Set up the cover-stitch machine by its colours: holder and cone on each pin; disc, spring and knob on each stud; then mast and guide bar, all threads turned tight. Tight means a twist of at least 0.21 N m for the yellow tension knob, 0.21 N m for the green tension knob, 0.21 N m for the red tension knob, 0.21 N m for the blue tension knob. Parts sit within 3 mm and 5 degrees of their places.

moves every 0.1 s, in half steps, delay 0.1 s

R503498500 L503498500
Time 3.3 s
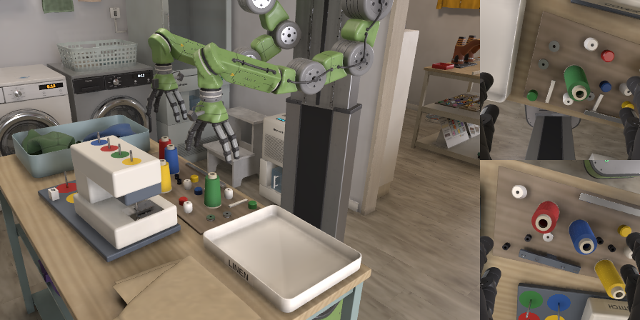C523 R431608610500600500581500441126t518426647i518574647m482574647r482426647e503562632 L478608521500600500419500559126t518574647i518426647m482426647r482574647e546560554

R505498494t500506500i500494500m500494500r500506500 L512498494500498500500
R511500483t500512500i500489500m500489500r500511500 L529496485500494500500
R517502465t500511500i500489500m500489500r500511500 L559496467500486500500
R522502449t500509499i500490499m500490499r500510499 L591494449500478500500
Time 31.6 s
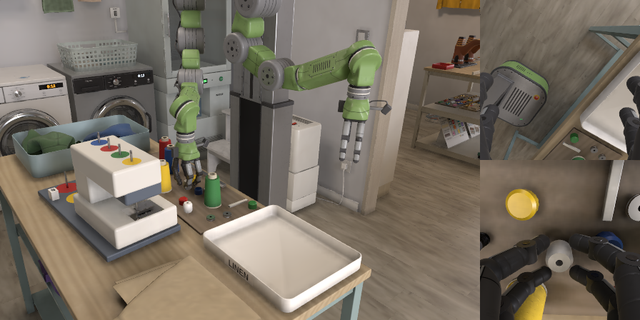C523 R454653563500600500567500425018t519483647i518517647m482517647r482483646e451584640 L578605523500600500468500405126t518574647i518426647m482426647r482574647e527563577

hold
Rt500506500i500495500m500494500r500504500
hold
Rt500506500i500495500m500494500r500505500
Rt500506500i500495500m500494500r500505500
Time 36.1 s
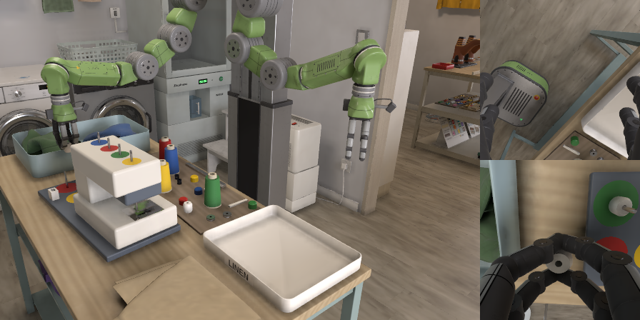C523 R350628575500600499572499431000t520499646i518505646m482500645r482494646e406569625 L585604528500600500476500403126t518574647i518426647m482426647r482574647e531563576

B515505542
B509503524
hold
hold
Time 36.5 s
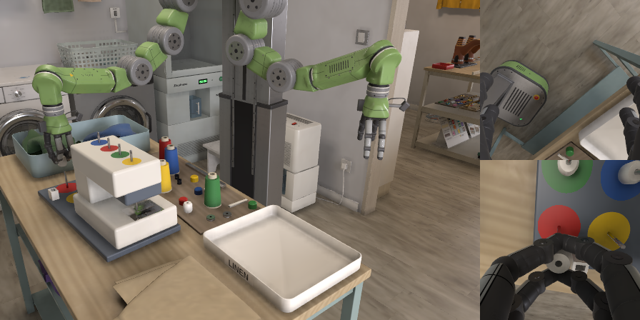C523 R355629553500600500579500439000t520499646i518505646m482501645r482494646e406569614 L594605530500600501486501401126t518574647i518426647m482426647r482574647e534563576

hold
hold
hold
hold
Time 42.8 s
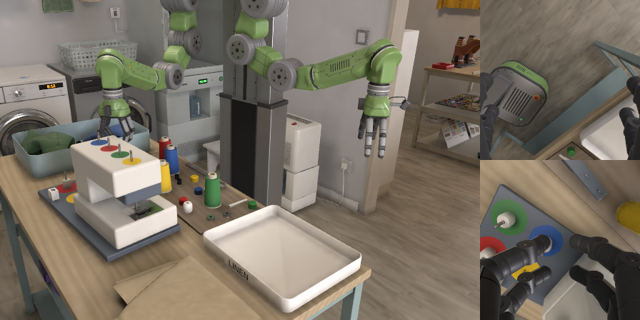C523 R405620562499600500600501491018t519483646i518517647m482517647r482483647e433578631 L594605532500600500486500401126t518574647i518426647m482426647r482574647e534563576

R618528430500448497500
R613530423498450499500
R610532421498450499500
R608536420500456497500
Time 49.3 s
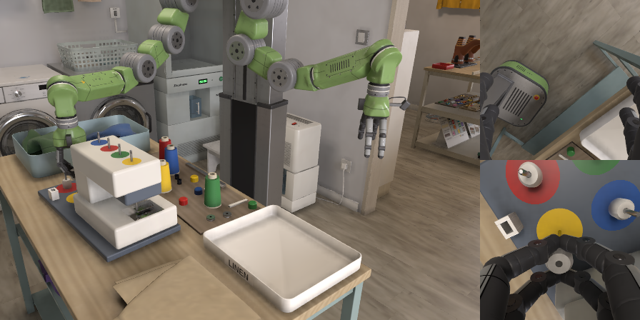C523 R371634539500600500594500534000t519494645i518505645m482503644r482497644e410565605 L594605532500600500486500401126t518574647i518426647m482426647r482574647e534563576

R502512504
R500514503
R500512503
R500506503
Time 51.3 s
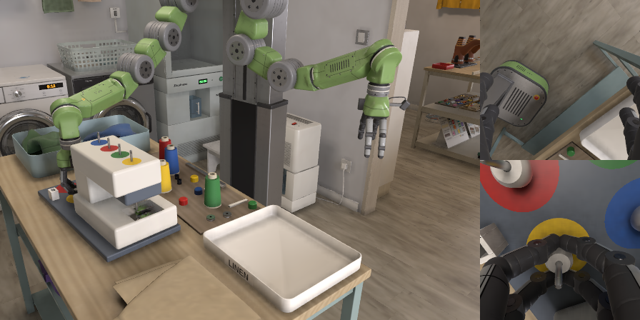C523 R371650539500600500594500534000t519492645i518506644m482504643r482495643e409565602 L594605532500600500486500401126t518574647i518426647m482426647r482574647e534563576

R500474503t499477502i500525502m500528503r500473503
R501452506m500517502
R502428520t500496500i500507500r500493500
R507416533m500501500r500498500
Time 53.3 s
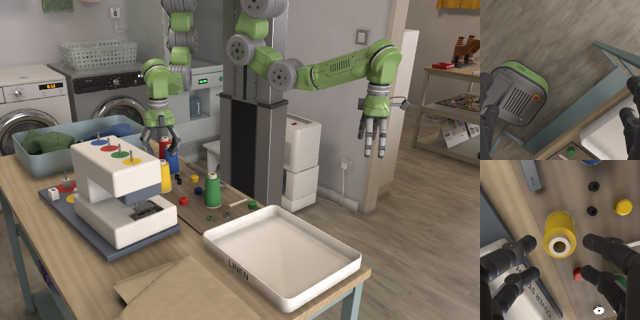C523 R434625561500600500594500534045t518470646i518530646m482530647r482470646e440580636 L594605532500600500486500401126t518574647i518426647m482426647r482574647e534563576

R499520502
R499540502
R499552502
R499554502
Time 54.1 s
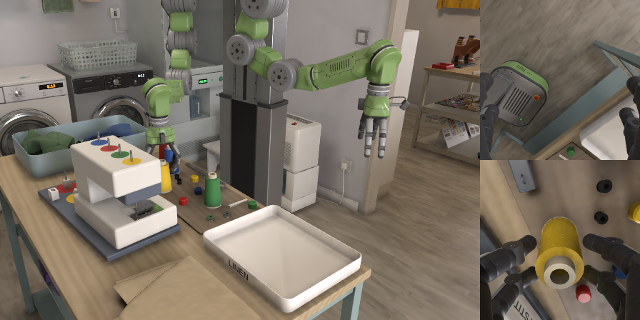C523 R434640561500600500594500534045t518470646i518530646m482530647r482470646e440584637 L594605532500600500486500401126t518574647i518426647m482426647r482574647e534563576

hold
Rt500503500i500498500m500497500r500502500
Rt500508500i500492500m500492500r500508500
Rt500511500i500489500m500489500r500511500
Rt500503499i500496499m500496499r500504499
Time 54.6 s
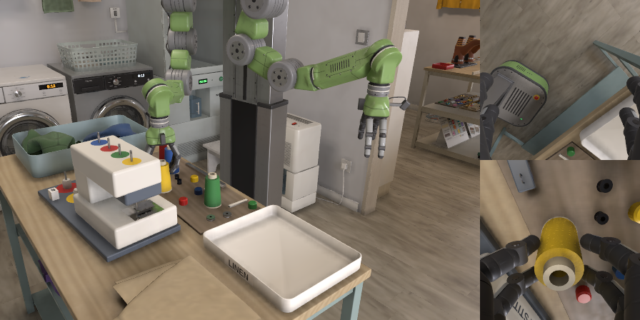C523 R434640561500600500594500534035t518475647i518526646m482525647r482474646e440584637 L594605532500600500486500401126t518574647i518426647m482426647r482574647e534563576

Rt500506498i500491497m500490497r500509497
Rt500510496i500485495m500485494r500514495
R498496503r500514496
R495484504
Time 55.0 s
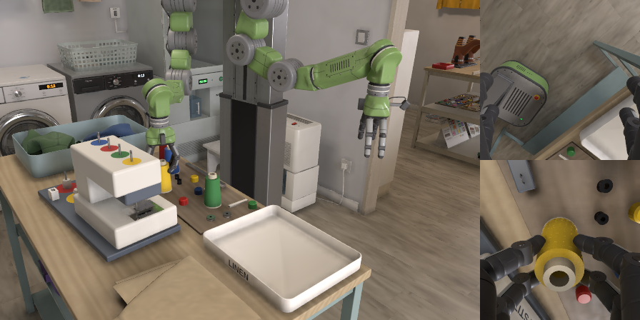C523 R434640561500600500594500534025t519479646i518520645m482519645r482480645e440584637 L594605532500600500486500401126t518574647i518426647m482426647r482574647e534563576

R488468503m500488496
R461452505
R429442506t500510497i500487496m500487496r500513496
R401438507t500511496i500485495m500485495r500515495
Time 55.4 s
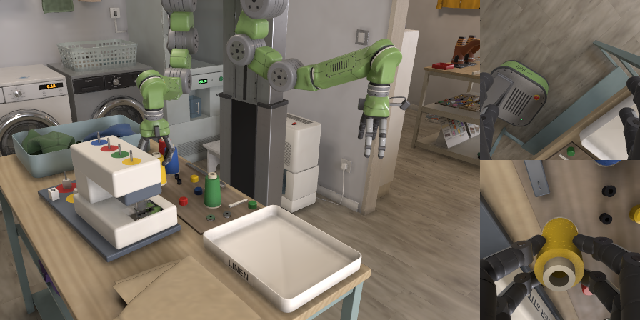C523 R426630561500600500594500534024t519480645i518520645m482519645r482480645e438582636 L594605532500600500486500401126t518574647i518426647m482426647r482574647e534563576

R382438505
R372444492500494500500
R370452475502488501500
R377464453500482503500
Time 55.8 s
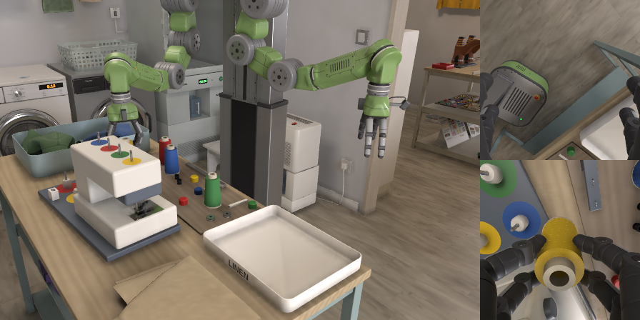C523 R399618559501600500592499538024t519480645i518520645m482519645r482481645e429575627 L594605532500600500486500401126t518574647i518426647m482426647r482574647e534563576

R382476436500482503500
R391490428499486502500
R404500428499492502500
R433510446
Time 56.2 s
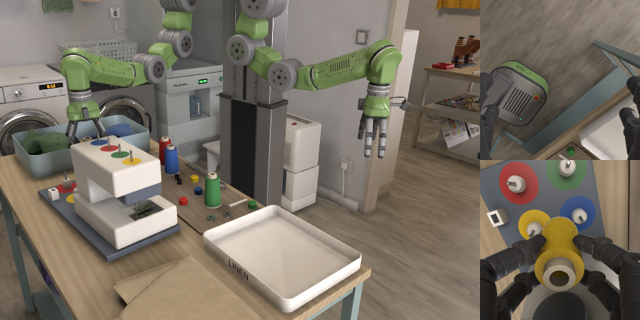C523 R376616544501600501588498548024t519480645i518520645m482519645r482481645e414564609 L594605531500600500486500401126t518574647i518426647m482426647r482574647e534563576

R462516471
R486512489
hold
R502498501
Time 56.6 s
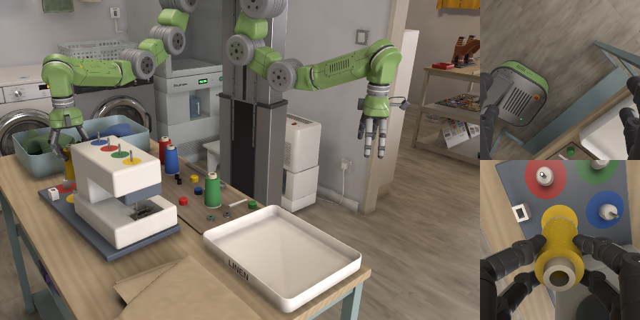C523 R370619539501600501588499548024t519480645i518520645m482519645r482481645e410562605 L594605532500600500486500401126t518574647i518426647m482426647r482574647e534563576

hold
R499502502
R500514503
R500526503
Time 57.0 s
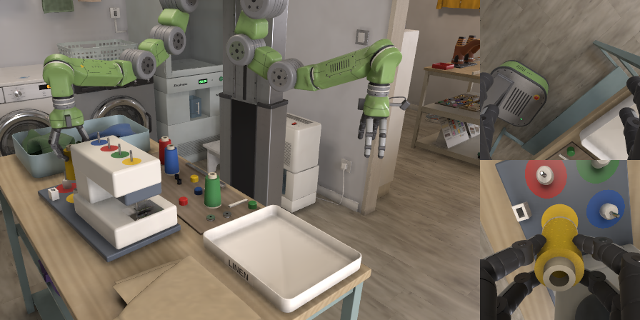C523 R370619539500600500588500548024t519480645i518520645m482519645r482481645e410562605 L594605532500600500486500401126t518574647i518426647m482426647r482574647e534563576

R502538504
R502544504
R500550503
R500550503
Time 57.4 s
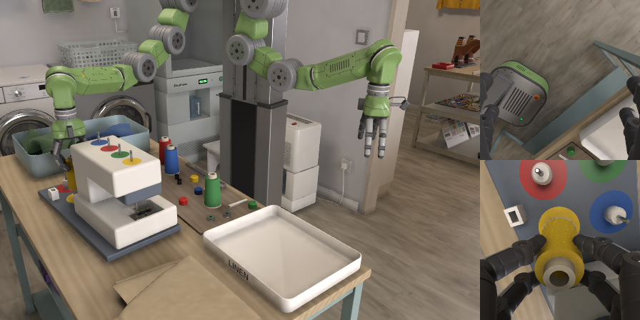C523 R371629539500600501588499548024t519480645i518520645m482519645r482481645e411564605 L594605532500600500486500401126t518574647i518426647m482426647r482574647e534563576

R500540503
R500524500497498500500
R500512503
hold
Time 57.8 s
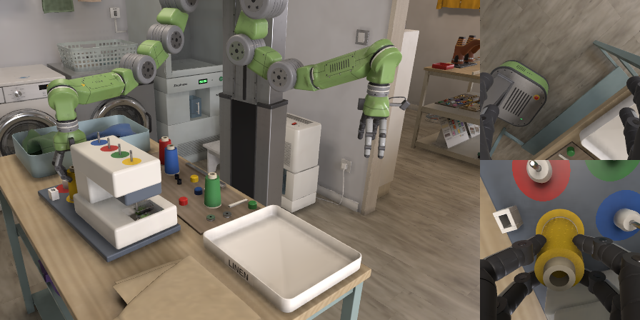C523 R371637539500600500587500549024t519480645i518520645m482519645r482481645e410566605 L594605532500600500486500401126t518574647i518426647m482426647r482574647e534563576

hold
Rt499505499i501492498m501492498r501507498
R500498503t500499500i500499500m500499500r500501500
Ri500501500m500501500r500499500
R500494503t500499500i500501500m500501500r500499500
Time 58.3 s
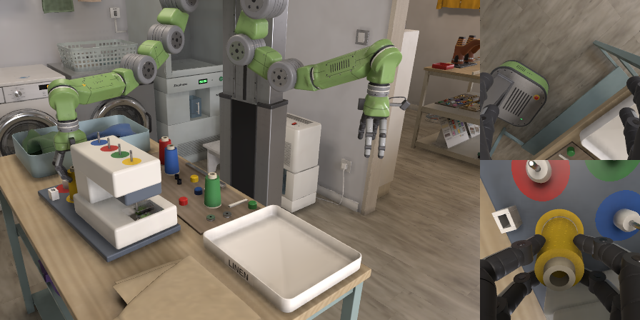C523 R371636539500600500587500549026t519479646i518521645m482519646r482479646e410566605 L594605532500600500486500401126t518574647i518426647m482426647r482574647e534563576

R500478503t500498500i500502500m500502500r500498500
R500456503t500498500i500502500m500503500r500498500
R503434510t500493500i500507500m500509500r500493500
R513424523m500508500
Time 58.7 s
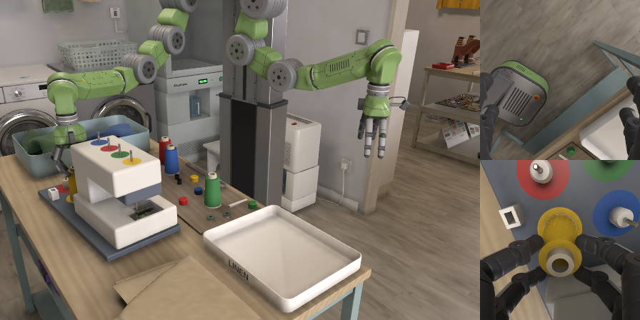C523 R371630539500600499587500549031t519476646i518523646m482523646r482477646e411566606 L594605532500600500486500401126t518574647i518426647m482426647r482574647e534563576

R528432542t499496501i500505501r500495501
R543448562t499498501
R557476583
R568498598r500499500
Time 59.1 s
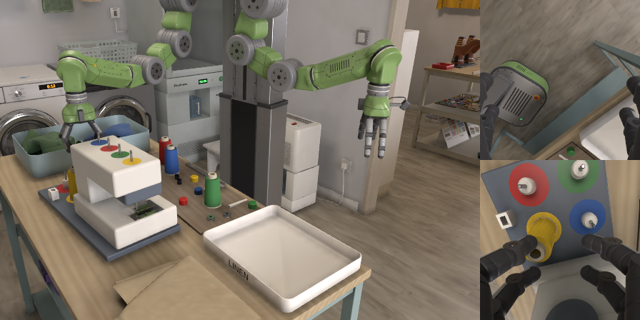C523 R378617549500600499587501549043t518470647i518530646m482529646r482471647e416568613 L594605532500600500486500401126t518574647i518426647m482426647r482574647e534563576

R573510605
R576514605
R577514606
R577514606
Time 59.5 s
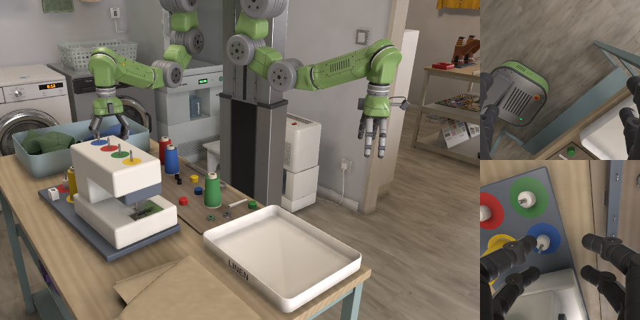C523 R396619574499600498587501549044t518470647i518530647m482530646r482470646e432577640 L594605532500600500486500401126t518574647i518426647m482426647r482574647e534563576

R577512606
R577508603
R577506603
R577508603
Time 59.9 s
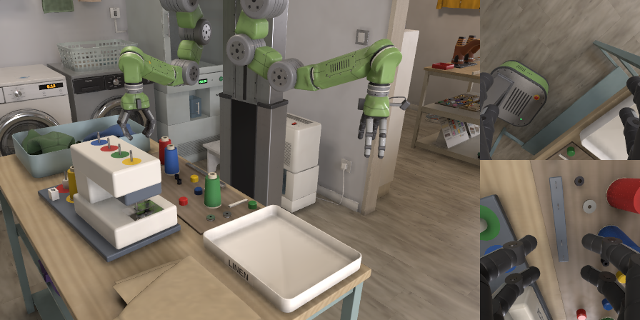C523 R410620594500600498587501548044t518470647i518530647m482530646r482470646e442579658 L594605532500600500486500401126t518574647i518426647m482426647r482574647e534563576

R572512597
R563514585
R545518563
R526520538
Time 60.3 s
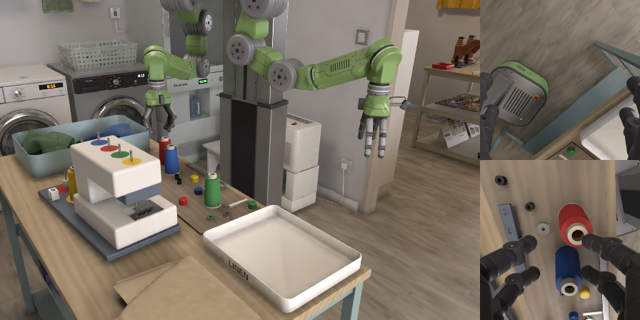C523 R425623613500600499587501549044t518470647i518530647m482530646r482470646e452577682 L594605532500600500486500401126t518574647i518426647m482426647r482574647e534563576

R512514517
R504506505501502498500
hold
hold
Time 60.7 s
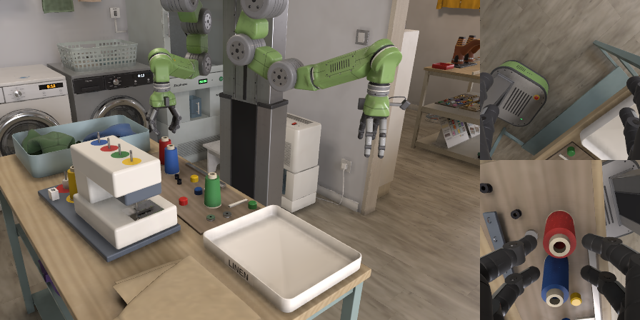C523 R427625617500600499588500548044t518470647i518530647m482530646r482470646e453576688 L594605532500600500486500401126t518574647i518426647m482426647r482574647e534563576

hold
hold
R497500500
R496502499
hold
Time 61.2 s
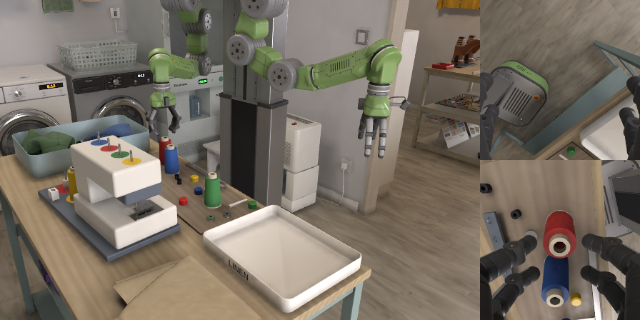C523 R427625617500600500588500548044t518470647i518530647m482530646r482470646e453576688 L594605532500600500486500401126t518574647i518426647m482426647r482574647e534563576

hold
hold
R500520500
R502540501
R500552503
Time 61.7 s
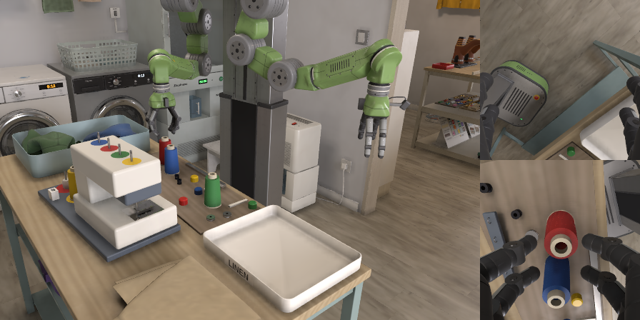C523 R427628617500600500588500548044t518470647i518530647m482530646r482470646e453577688 L594605532500600500486500401126t518574647i518426647m482426647r482574647e534564576

R497554500
R497544500
R499530502
R500514500
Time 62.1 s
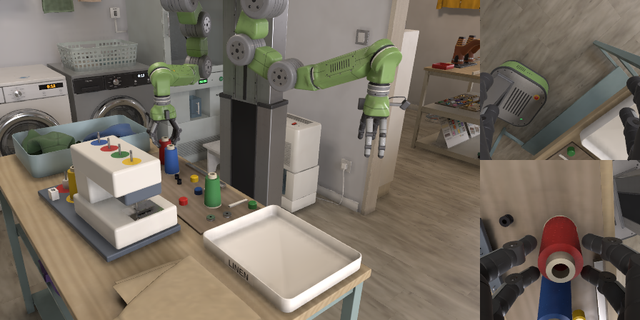C523 R427639617501600500588500548044t518470647i518530647m482530646r482470646e454579689 L594605532500600500486500401126t518574647i518426647m482426647r482574647e534563576

hold
hold
Rt500503500i500497500m500498501r500503500
Rt500509500i500492500m500493501r500508500
R499500502t500506500i500495500m500495500r500505500
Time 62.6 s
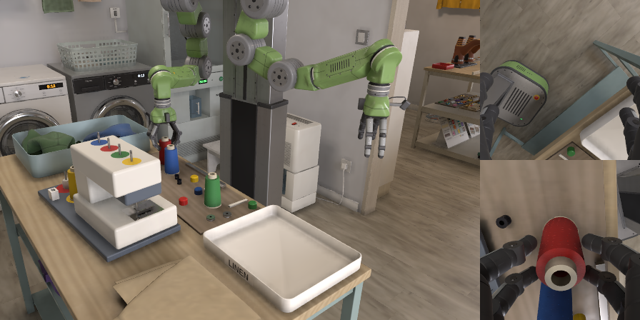C523 R427640616500600500588500548040t518472647i518528647m482529647r482471646e454579689 L594605532500600500486500401126t518574647i518426647m482426647r482574647e534563576

Rt500505498i500493498m500493498r500507498
Rt500509497i500486496m500486496r500513496
Rt500508498i500488497m500489497r500511497
R499498502t500509498i500488497m500489497r500511497
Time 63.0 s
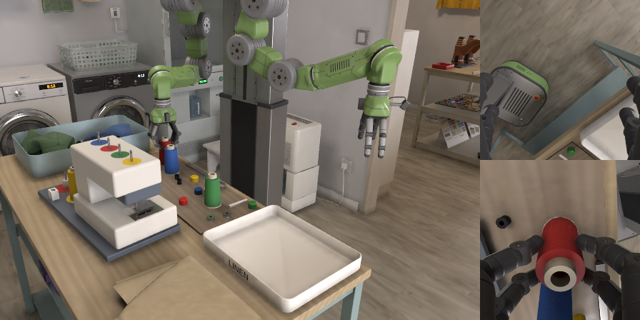C523 R427640617500600500588500548028t518478646i518522646m482522646r482478645e454579689 L594605532500600500486500401126t518574647i518426647m482426647r482574647e534563576

R497486500t500509497i500488496m500489497r500512497
R491472495
R472460478i500487496r500511497
R449454458t500509497i500486496m500487496r500512496
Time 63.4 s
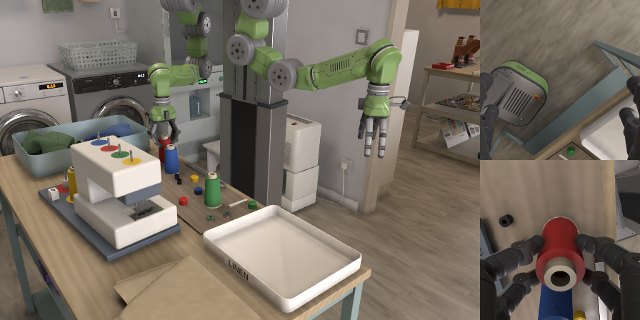C523 R426636616500600500588500548028t518479646i518522646m482522646r482479646e454579685 L594605532500600500486500401126t518574647i518426647m482426647r482574647e534563576

R425452439t500510496i500484495m500485495r500514495
R410452427t500512496i500482494m500483494r500516494
R403454422i500481494r500517494
R401456423m500483494
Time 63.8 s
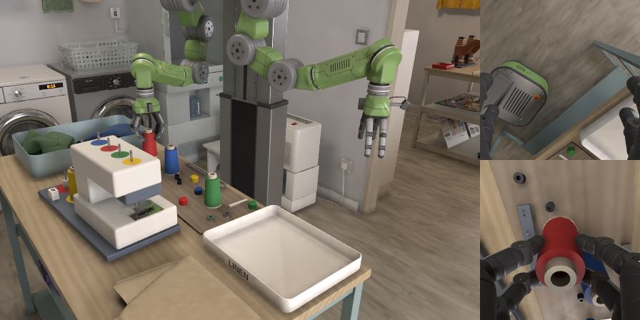C523 R409625602501600500588499548027t519479646i518522646m482521646r482479645e446581662 L594605532500600500486500401126t518574647i518426647m482426647r482574647e534564576

R402460424
R402464421
R400470420
R400476420
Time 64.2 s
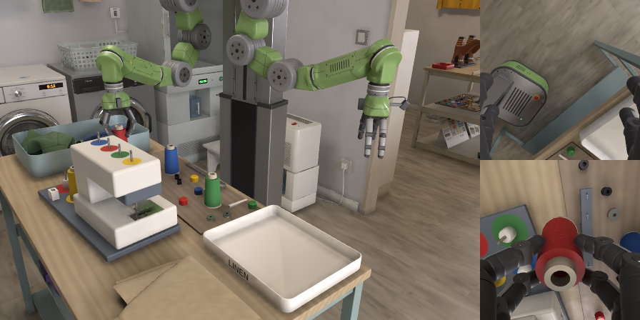C523 R388617584501600500588499548027t519479646i518522646m482521646r482479645e429576640 L594605532500600500486500401126t518574647i518426647m482426647r482574647e534563576

R400488420
R401496418
R406504422
R419512432
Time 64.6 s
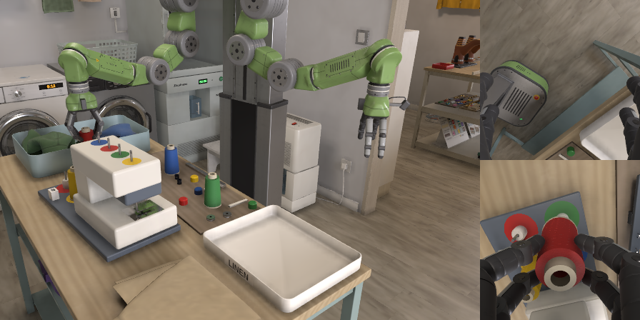C523 R366615565502600501588498548027t519479646i518522646m482521646r482479645e411569620 L594605532500600500486500401126t518574647i518426647m482426647r482574647e534563576

R444518451
R468518473
R489512489
hold
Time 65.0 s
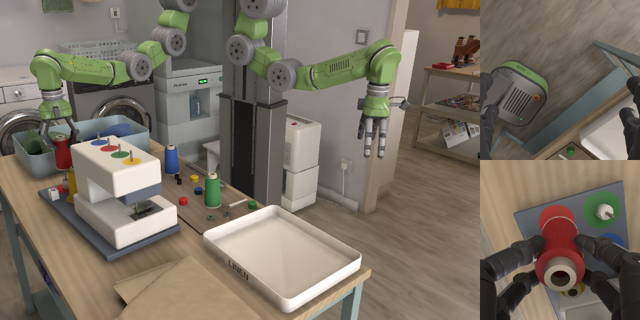C523 R355619556501600501588499548027t519479646i518522646m482521646r482479645e405565613 L593605532500600500486500401126t518574647i518426647m482426647r482574647e534563576

R502500501
hold
R500502503
R500514503
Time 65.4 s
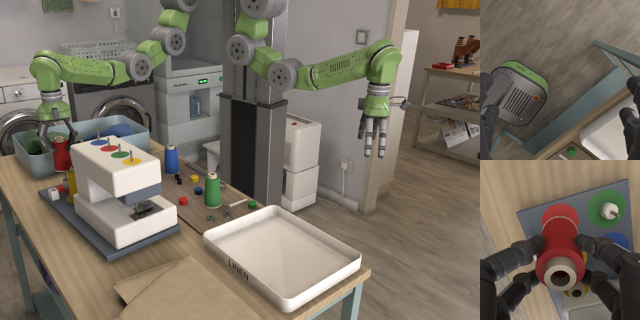C523 R355619555500600500588500548027t519479646i518522646m482521646r482479645e405565614 L594605532500600500486500401126t518574647i518426647m482426647r482574647e534563576

R500528503
R502536501
R500544503
R500550503
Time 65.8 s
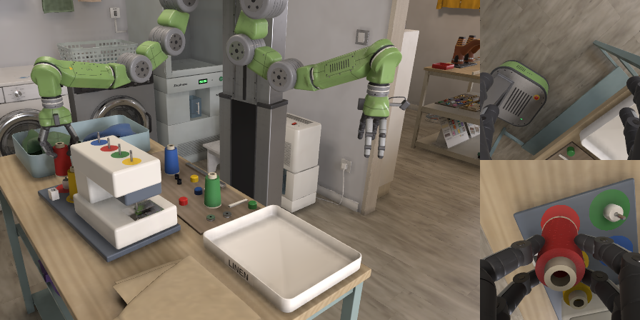C523 R355626555501600500588500548027t519479646i518522646m482521646r482479645e405568614 L594605532500600500486500401126t518574647i518426647m482426647r482574647e534563576

R500552503
R500540503
R500524503
R500508503
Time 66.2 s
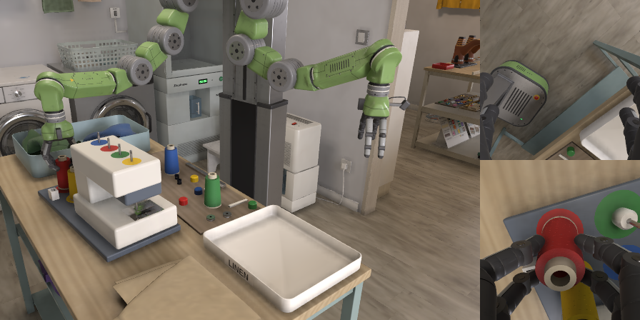C523 R355636555501600500588499548027t519479646i518522646m482521646r482479645e405569614 L593605532500600500486500401126t518574647i518426647m482426647r482574647e534563576

hold
hold
hold
Rt500509497i501486495m501487496r501513496
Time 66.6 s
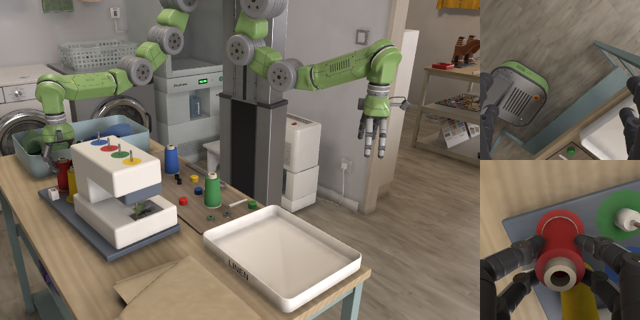C523 R355636555500600500588500548028t519478646i518522646m482522646r482479646e405569614 L594605532500600500486500401126t518574647i518426647m482426647r482574647e534563576

Rt500503499i500495499m500496499r500505499
R499498502t500499500i500501500m500501500r500499500
R500494503t500499500i500501500m500501500r500499500
R500476503t500498500i500502500m500502500r500499500
R502452504t500498500i500502500m500502500r500498500
R511430509t500495500i500506500m500505500r500495500
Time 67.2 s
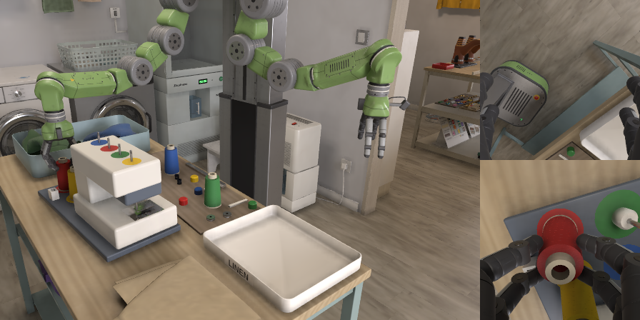C523 R355633555500600500588500548032t519476646i518524646m482524646r482477646e405569614 L593605532500600500486500401126t518574647i518426647m482426647r482574647e534564576

R525422517t500495500m500505500r500494500
R552432531m500504500
R578452546
R601478559m500502500
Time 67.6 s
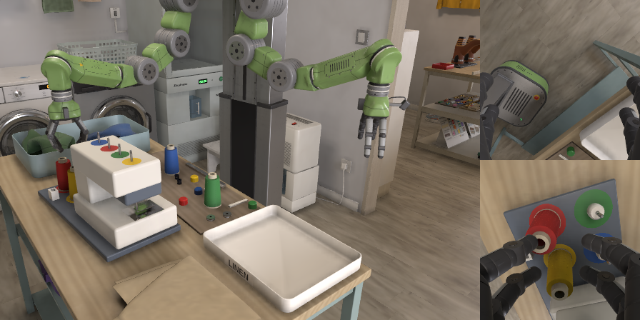C523 R366617561500600499588501548043t519471646i518530647m482529646r482471646e413571621 L594605532500600500486500401126t518574647i518426647m482426647r482574647e534563576

R614498566
R621508566
R623510563
R623512560
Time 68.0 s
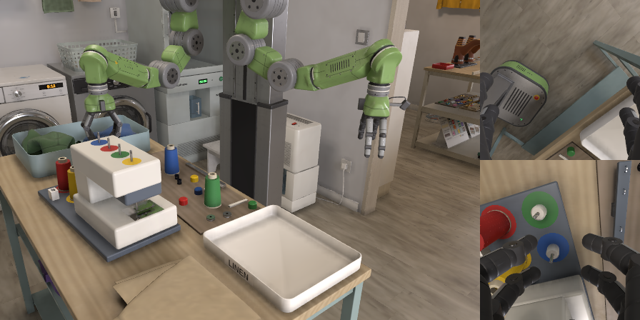C523 R388617574499600499588501548043t519471646i518530647m482530646r482471646e426576634 L594605532500600500486500401126t518574647i518426647m482426647r482574647e534563576

R624512559
R624512559
R624514559e540502589
R618518554
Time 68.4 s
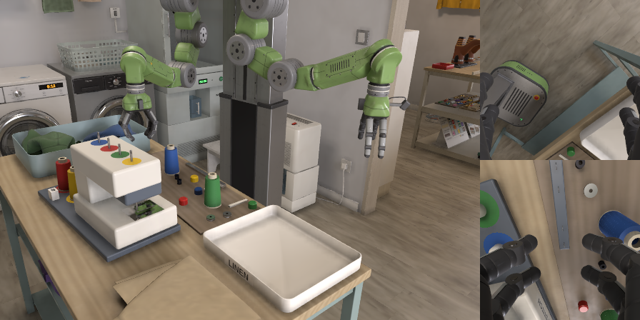C523 R415619586499600499588501548043t519471646i518530647m482530646r482471646e440580653 L594605532500600500486500401126t518574647i518426647m482426647r482574647e534563576

R604522548
R576524536
R546524523
R520518510
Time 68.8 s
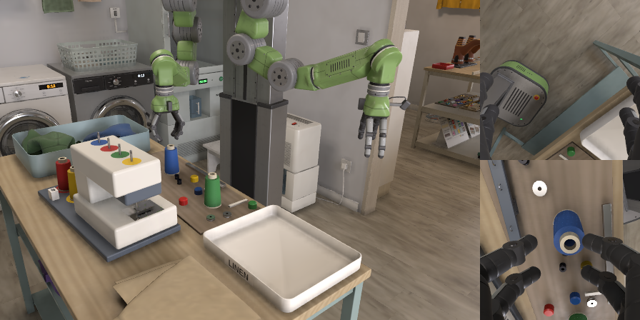C523 R435624596500600499588501548043t519471646i518530647m482530646r482471646e442582670 L594605532500600500486500401126t518574647i518426647m482426647r482574647e534563576

R505508504501500498500
hold
hold
R500520500
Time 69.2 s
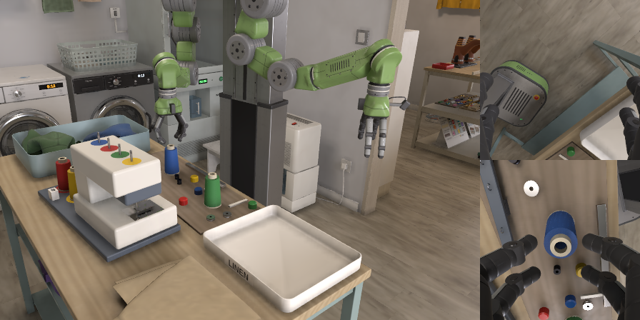C523 R436625596500600500588500548043t519471646i518530647m482530646r482471646e442582670 L594605532500600500486500401126t518574647i518426647m482426647r482574647e534563576

R500540500
R499552502
R499554502
R499544502
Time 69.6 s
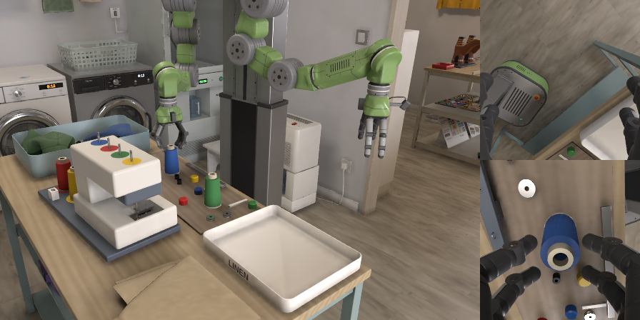C523 R436634596500600500588500548043t519471646i518530647m482530646r482471646e442584671 L594605532500600500486500401126t518574647i518426647m482426647r482574647e534563576

R499528502
R500514503
hold
hold
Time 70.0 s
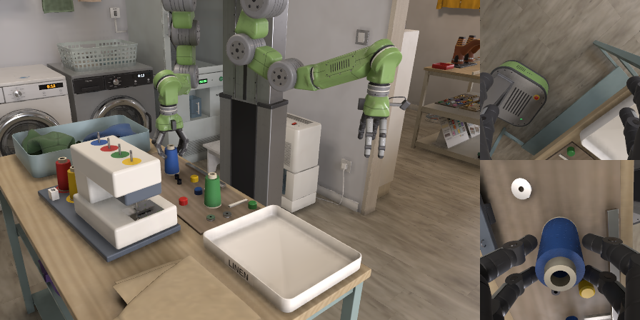C523 R436640596500600500588500548043t519471646i518530647m482530646r482471646e443586672 L594605532500600500486500401126t518574647i518426647m482426647r482574647e534563576

hold
Rt500502500i500497500m500498500r500502500
Rt500508500i500492500m500492500r500507500
Rt500510500i500489500m500489500r500510500
Rt500503500i500495499m500495500r500505500
Rt500506498i500489496m500491497r500510497
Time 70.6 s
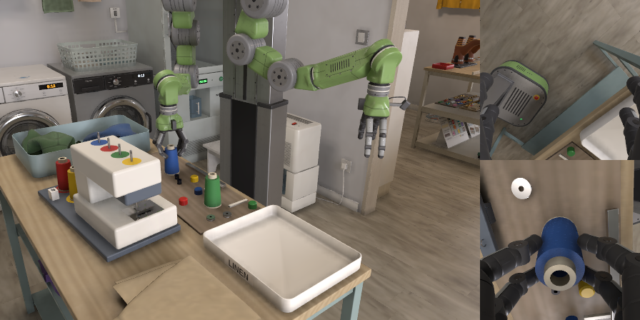C523 R436640596500600500588500548031t519477646i518524647m482524646r482476646e443586672 L594605532500600500486500401126t518574647i518426647m482426647r482574647e534563576

Rt500511496i500483494m500485495r500515495
R497498500t500508497i500488496m500489496r500511496
R496486499m500491497
R491472495
